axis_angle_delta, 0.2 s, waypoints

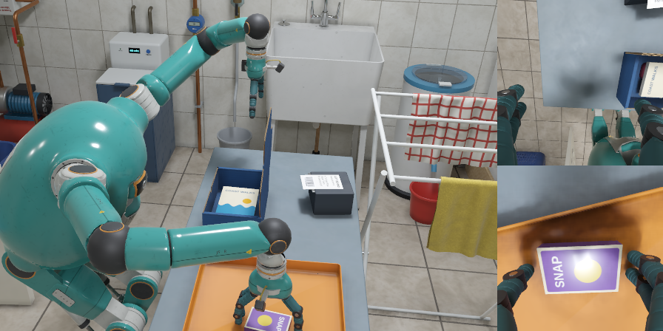R 562 -409 23, 0 1 -100, -99 16 0, 112, tips 0 -65 146, 12 64 147, -12 64 147. L 457 257 235, 0 0 -100, 0 -100 0, 126, tips 0 75 145, 12 -74 147, -12 -74 147. Base. Camera 597 -1229 902, -9 85 -51, 99 11 2

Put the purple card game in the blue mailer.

right position: 0.0 0.0 0.0; gripper: 10.1; thumb: 0.0 0.9 0.0; index: 0.0 -0.8 0.0; middle: 0.0 -0.7 0.0
left position: 0.0 0.0 0.0
